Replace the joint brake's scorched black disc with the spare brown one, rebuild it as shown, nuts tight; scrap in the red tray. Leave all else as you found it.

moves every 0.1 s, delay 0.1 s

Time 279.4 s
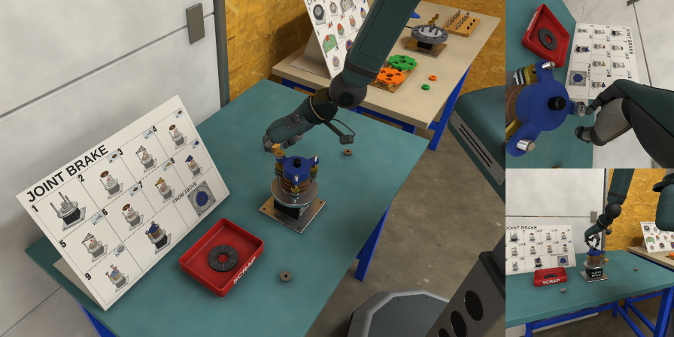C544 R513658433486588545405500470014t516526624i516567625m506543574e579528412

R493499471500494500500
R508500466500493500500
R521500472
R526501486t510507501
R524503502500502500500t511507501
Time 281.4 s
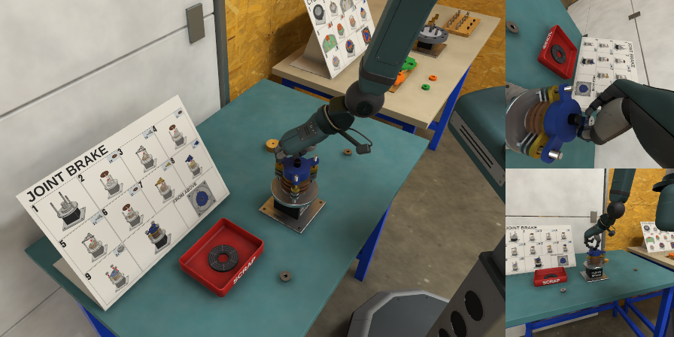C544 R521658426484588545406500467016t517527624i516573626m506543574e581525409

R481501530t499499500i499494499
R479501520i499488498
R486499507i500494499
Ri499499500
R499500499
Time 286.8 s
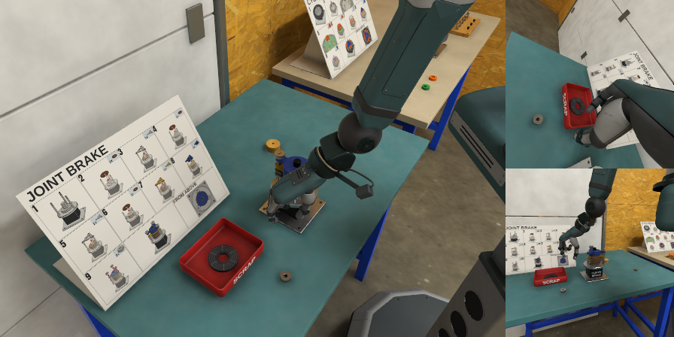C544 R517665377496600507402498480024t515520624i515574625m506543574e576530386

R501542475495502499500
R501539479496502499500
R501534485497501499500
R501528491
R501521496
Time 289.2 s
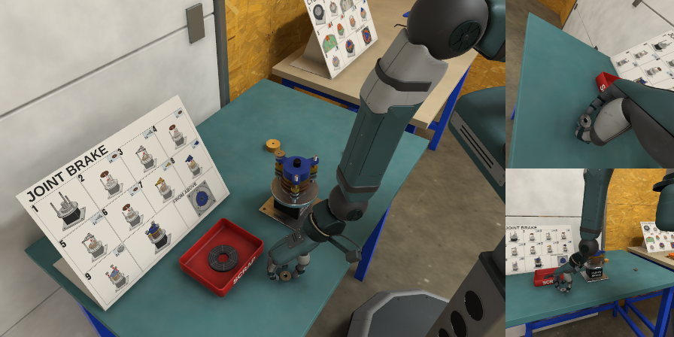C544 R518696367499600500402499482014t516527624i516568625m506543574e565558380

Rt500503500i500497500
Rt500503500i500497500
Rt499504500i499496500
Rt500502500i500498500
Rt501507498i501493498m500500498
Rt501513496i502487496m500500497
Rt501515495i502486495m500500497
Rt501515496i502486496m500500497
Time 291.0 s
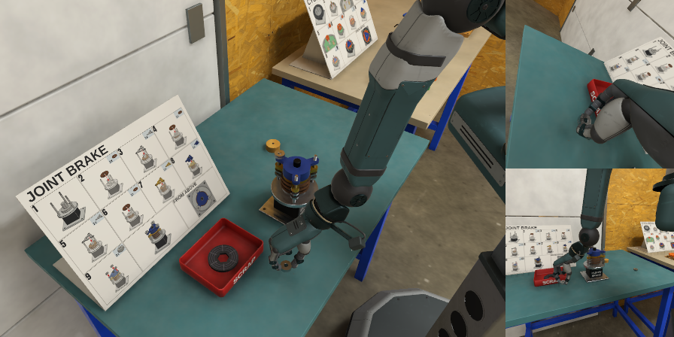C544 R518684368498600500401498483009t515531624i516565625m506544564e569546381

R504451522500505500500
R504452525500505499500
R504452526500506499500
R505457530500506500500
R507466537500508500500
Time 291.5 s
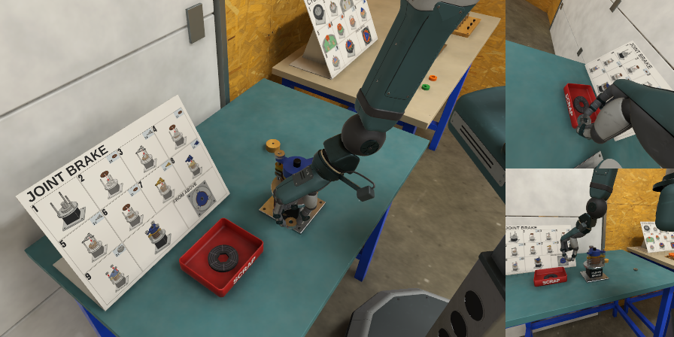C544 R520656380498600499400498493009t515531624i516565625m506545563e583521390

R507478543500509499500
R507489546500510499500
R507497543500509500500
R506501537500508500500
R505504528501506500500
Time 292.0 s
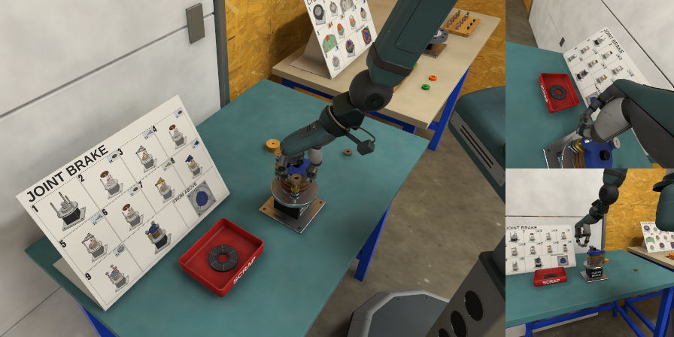C544 R524649401498600500400498509009t515531624i516565625m506545563e588515400

R503509520501504500500
R502511512
R501510506500501500500
R500505502
R500502501
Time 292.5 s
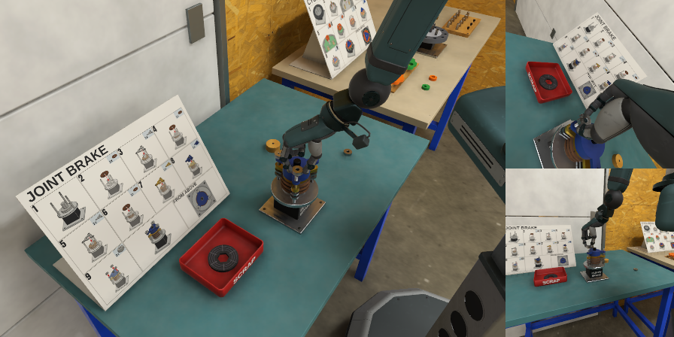C544 R525653408499600500401499514009t515531624i516565625m506545563e586518403

hold
hold
hold
R501501500
R501502500
R500503500
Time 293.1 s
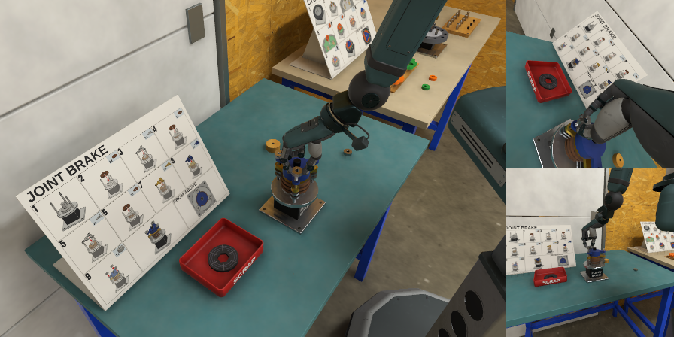C544 R525654408498600500401498514009t515531624i516565625m506545563e585519403

R500503500
R500504500
R500504500
R500505500
R500504500
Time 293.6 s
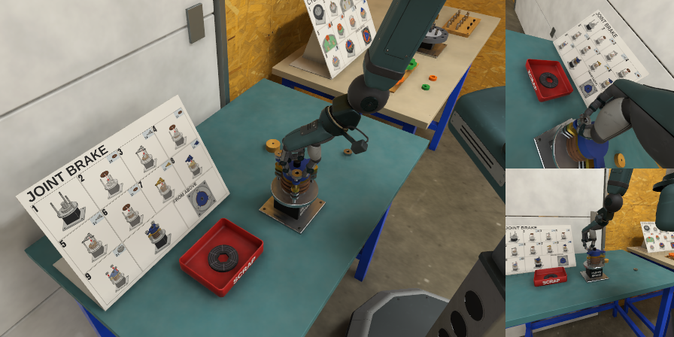C544 R525656408499600500401499514009t515531624i516565625m506545563e584521403

R501503500
Rt503514496
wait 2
Rt501507498i501492498
Rt499500500i500500501
Rt500498500i500502500
R500500500t500496500i500503500
Rt500497500i500502499
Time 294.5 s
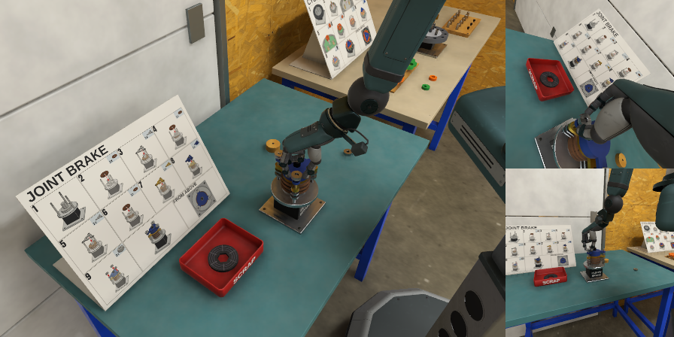C544 R525657408499600500401498514013t515529624i516568626m506545563e583521403

hold
Rt500498500i500499500m500499504
Rt500498500i500499500m500498507
Ri499500500m500498507
Rm500500506
Rm500501504
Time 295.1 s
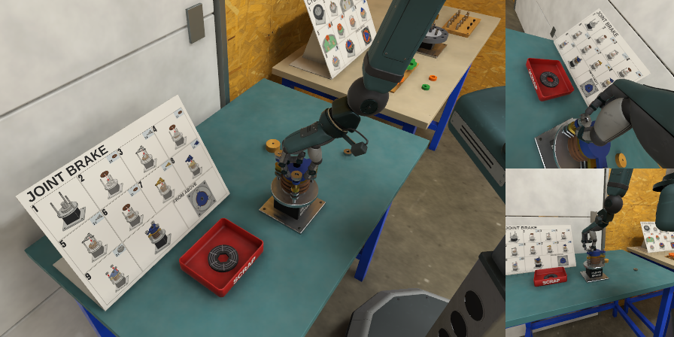C544 R525657408499600500401499514015t515525624i515569625m506542570e583521403

Rm500501503
hold
R499500493500498499500t500502500i500497500
R496501481500495499500t501507499i501493499m500500499
R501501480500495499500t501503500i501497500m500500501
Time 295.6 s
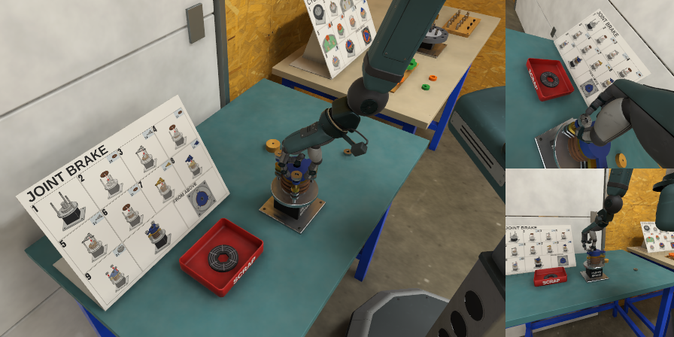C544 R524657406499600500401499512014t515526624i515568625m507543573e583521402

R513501490500499499500t500498500i500502500
R519500510499503500500
R515500529500508500500
R503500535500508500500
R492501534500507499500i496494499
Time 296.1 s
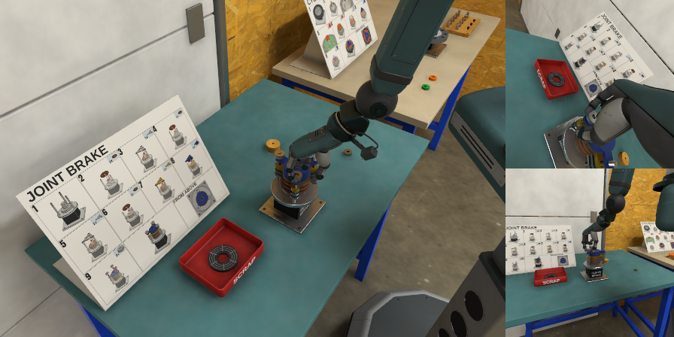C544 R529657405499600500401499513017t515526624i519573626m507543574e584520402

R484501522i498487499
R476499506500500500500i500496499
R477500487501496500500i500499500
R485500471500493500500i500501500
R499499466500493501500
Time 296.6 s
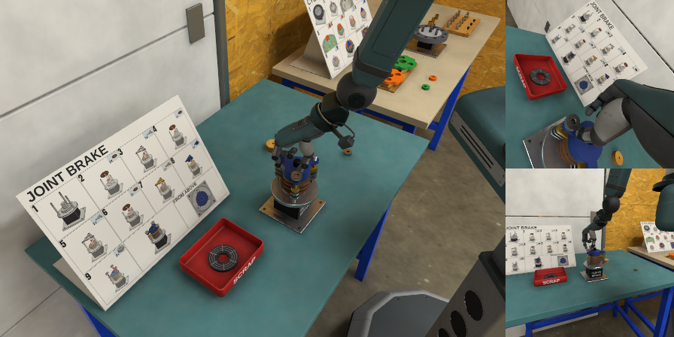C544 R520657411501600500401501516018t507522624i515567625m507543574e582523404

R511500470500494501500t513506501
R517499482t517513501
R524501497500500500500
R523500514499504500500t501501500
R516500530499508500500t498499500
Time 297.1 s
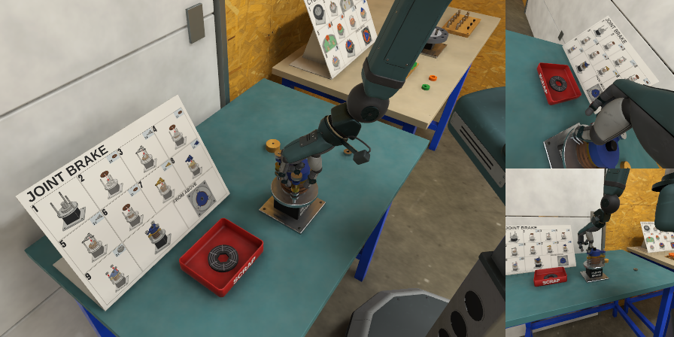C544 R527657402500600500400500509013t517527624i515567625m507543574e584520401

R503500534500509499500
R492501535500507499500t499499500i497495499
R485501525i499488498
R476499507500500500500i500495499
R477500487501496500500i499499500
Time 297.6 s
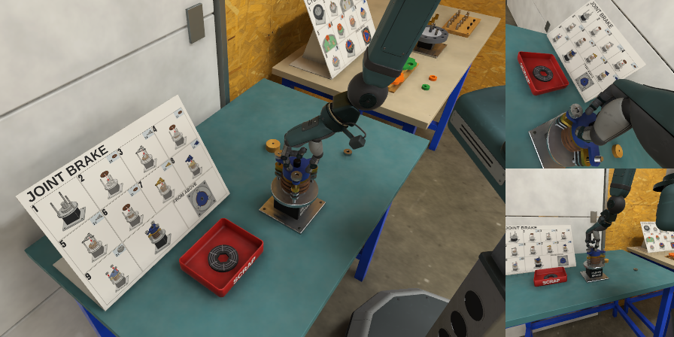C544 R524657415500600500402500519014t515526624i516567625m507543574e583522407

R485500470500493500500
R498499466500492500500i500501500
R511500470500494501500t510505500
R518499482500498501500t514513500
R524501496t508508499
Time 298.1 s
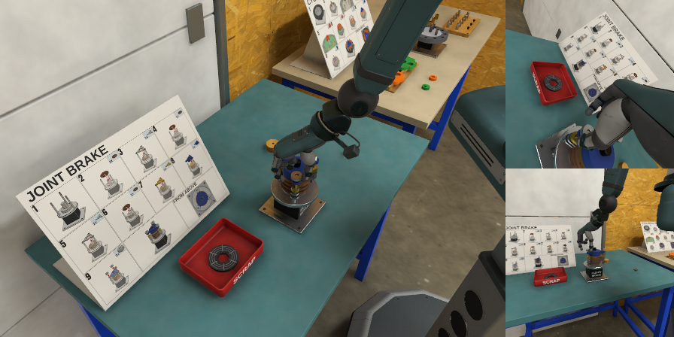C544 R522657402500600501400500509017t512523624i515567625m507543574e583522400

R523500514499504500500t504501500
R516500531500508500500t501499501
R502500534500509500500
R491501535500507499500
R485501524t499500500i498488499
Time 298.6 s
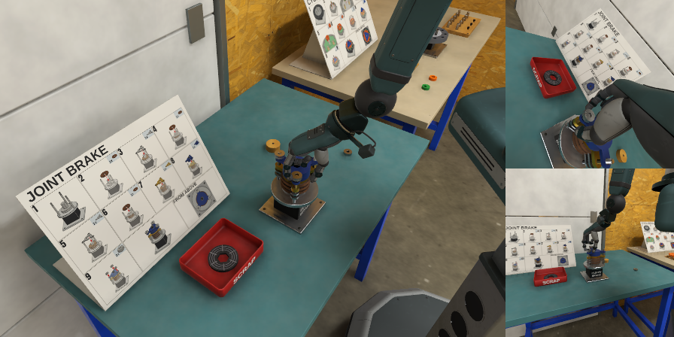C544 R528657410500600500402500518018t516526625i516574626m507543574e584521406

R477499506500500500500
R477500486501496500500i500499500
R485500470500493500500i500501500
R498499467500492501500
R510499471500495501500t510506500
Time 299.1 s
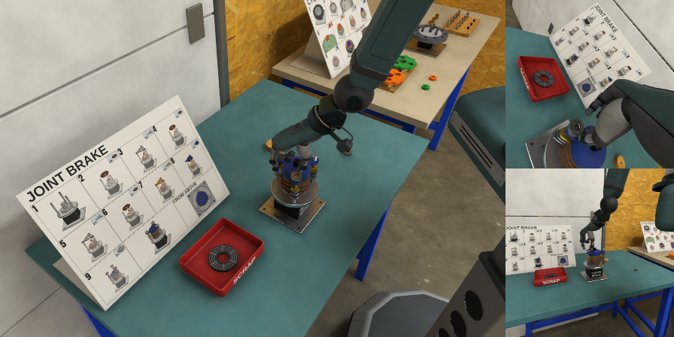C544 R520657408501600500401501513022t499518623i515567625m507543574e582523402

R517499482500498501500t514513500
R524501496t509508499
R523500514500504500500t504501500
R516500530500508500500t501498500
R503500534500509499500t498498501
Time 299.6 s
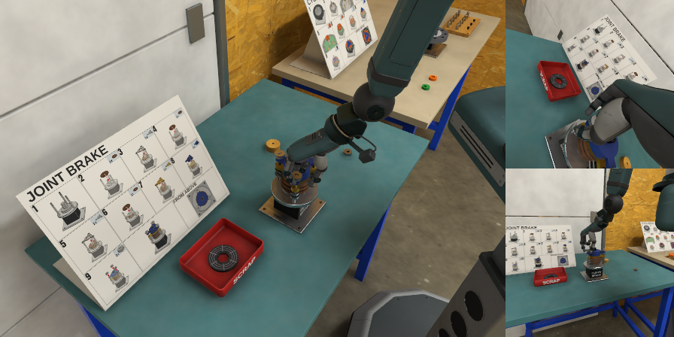C544 R529657404499600500401499512014t517527624i517570626m507543574e584520402

R492501534500507499500
R490501524i498487498
Ri500495499
R496500500i500499500
hold
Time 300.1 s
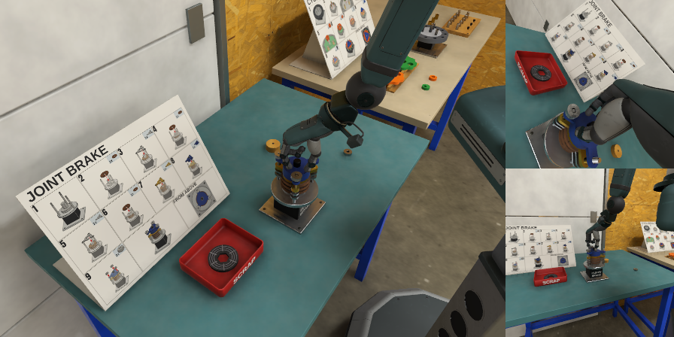C544 R525657415500600500402500520014t515526625i515566625m507543574e583522407

R501499502i500501500
hold
R498500499
R489500497500499500500
R481500493500498500500
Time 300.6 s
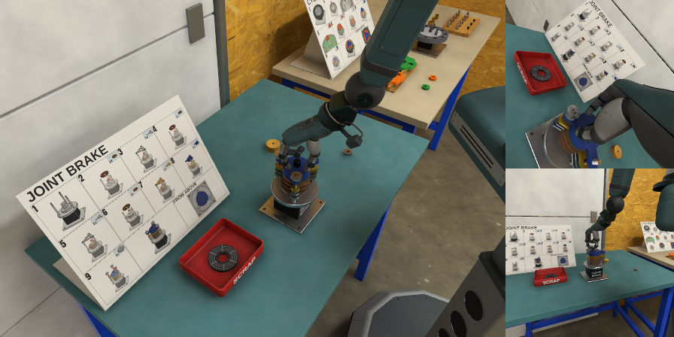C544 R525657415500600500402500519015t515526625i515567625m507543574e583522407

R482500478500494500500
R491500465500492500500
R505500467500493500500t508503500
R516499476t516509500
R521499490t514514498
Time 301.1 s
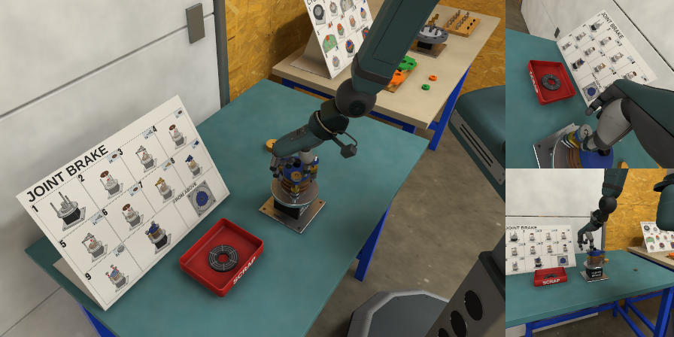C544 R521657403500600501400500509020t511520625i515567625m507543574e582522401

R525500504499502500500t504503499
R519500522500506500500t501499500
R510501534500508500500t498498501
R496501535500508499500
R489502531i497490499
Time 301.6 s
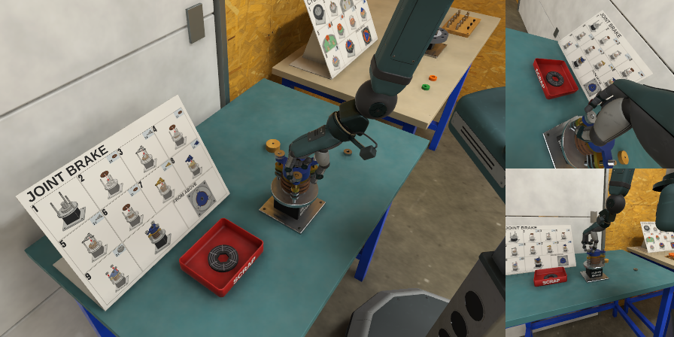C544 R528657408500600500401499516020t516526624i517578626m507543574e584521405

R481500515i499491499
R476499497501498500500i500498500
R480500478501494500500
R491500467500492501500i500501500
R505499468500494501500t508504500
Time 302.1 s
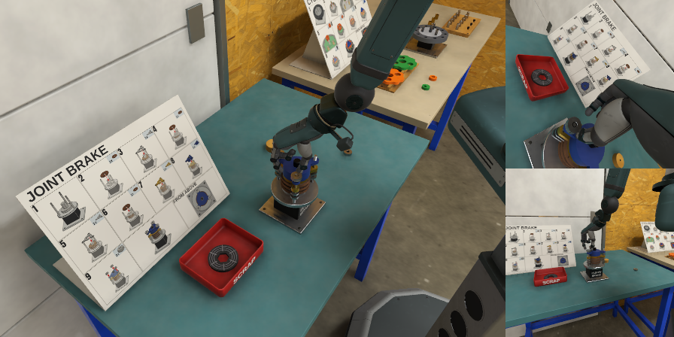C544 R519657410501600500401501514019t503521624i515567625m507543574e582523403

R514499475500496501500t517510501
R520500489500499500500t513513499
R525501504499502500500t503503500
R520500523499506500500t499499500
R510500534500509500500t497498500
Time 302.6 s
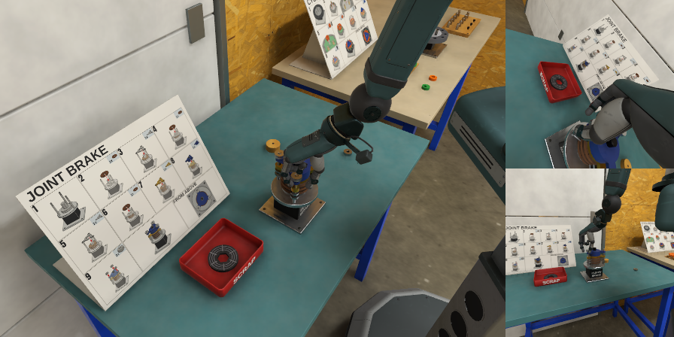C544 R528657403500600500401500511013t518527624i515568625m507543574e584521402

R496500535500508499500i499498500
R489501531500505499500i498489499
R481500514i499491498
R476500496500498500500i499498499
R480500478500494500500i499501500
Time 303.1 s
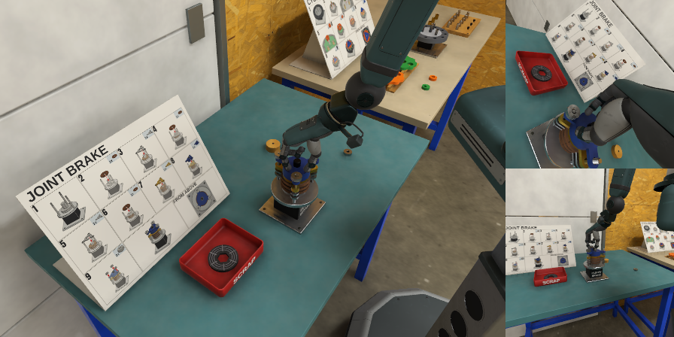C544 R523657414500600500402500519014t515526624i515566625m507543574e582523406

R491500467500492500500
R505499468500493501500
R514499475500496501500t518510501
R520500490t512513499
R525501504499502500500t502503500
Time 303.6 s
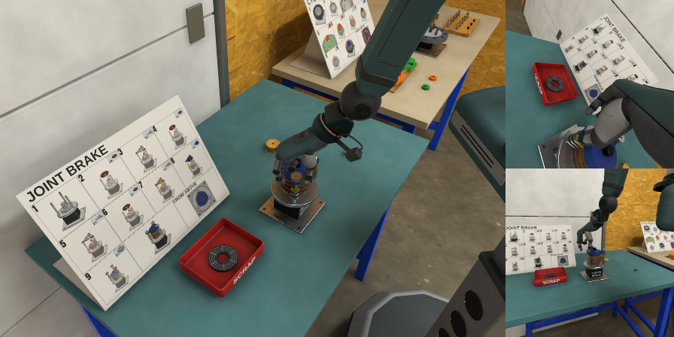C544 R523657401500600501400500509015t516525624i515568625m507543574e583522400

R521500523499506500500
R510500534500509500500t497498500
R496500535500508499500i499498499
R488501531t499499500i498489498
R481500515i499491498
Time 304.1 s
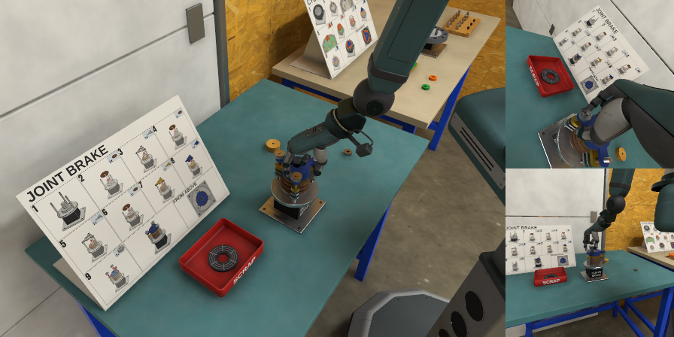C544 R527658412500600500402500518016t515526624i516571626m507543574e584521406

R476500497501499500500i499498500
R480500478501494500500
R491500467500492500500i500501501
R505499468500493501500t508504500
R515499475500496501500t517510501
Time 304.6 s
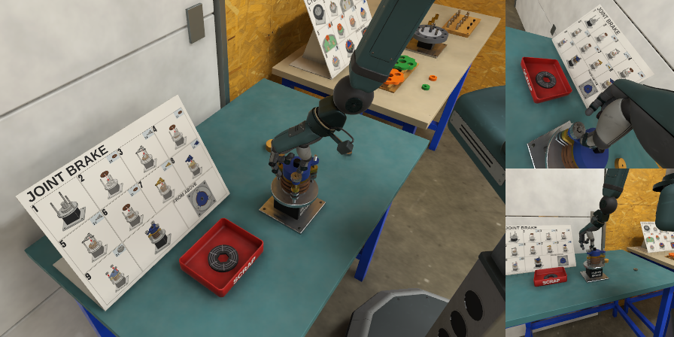C544 R520658408501600500401501512023t500518623i515568625m507543574e581523403

R521500489t513513500
R525501504499502500500t503504500
R520499523499506500500t499500500
R509500534500509500500t497498500
R496501535500508499500
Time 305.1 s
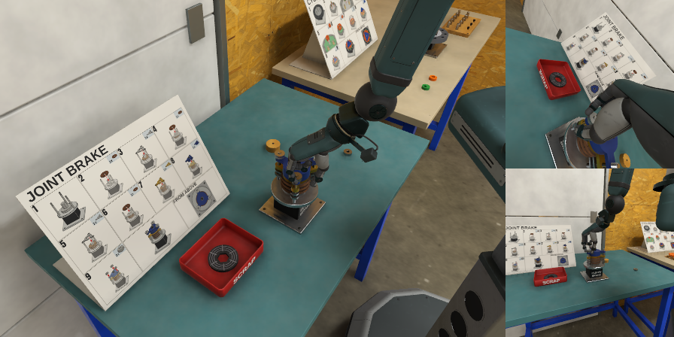C544 R529657405499600500401499513016t516527624i519572627m507543574e584521403

R490501532500506499500i496490498
R491499518i499490498
Ri500498499
R498500500
R500500501500500500500i500502500
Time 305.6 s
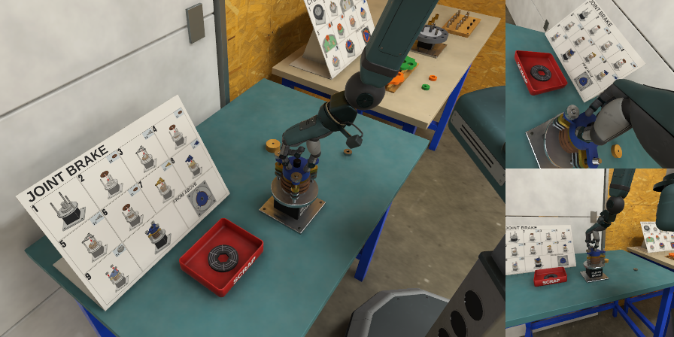C544 R525657415500600500402500520014t515526624i515566625m507543574e583522407

R499500501
R490500497500499500500
R481500492500498500500
R482500479500495500500
R491500466500492500500
